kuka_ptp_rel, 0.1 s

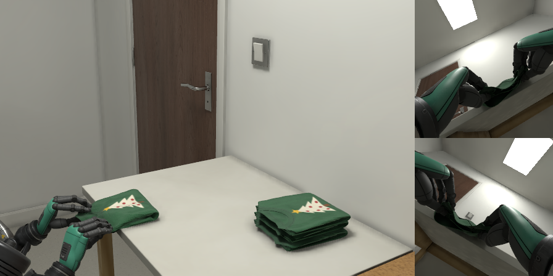R joints 66 30 -114 81 -87 -90 139, 553 -48 4, 95 32 1, -4 10 99, 1, tips 14 35 125, 21 51 126, 1 50 126, -12 47 122, -28 49 109. L joints 44 36 -83 85 -108 -75 140, 540 61 3, 95 -31 0, 3 10 -99, 3, tips 16 -37 125, 22 -54 127, 3 -55 127, -12 -47 122, -28 -49 109. Torso joints 183. Base. Camera 250 -1135 593, 47 83 -30, 87 -49 1

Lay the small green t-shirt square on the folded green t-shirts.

R: GRIP(0.0)
L: GRIP(0.0)
L: SET_thumb({thumb_x -2.0, thumb_y 24.0, thumb_z 12.0})
L: SET_index({index_x 2.0, index_y -20.0, index_z 8.0})
L: SET_middle({middle_x 0.0, middle_y -18.0, middle_z 6.0})
L: SET_ring({ring_x -1.0, ring_y -13.0, ring_z 2.0})
L: SET_little({little_x -3.0, little_y -13.0, little_z 2.0})
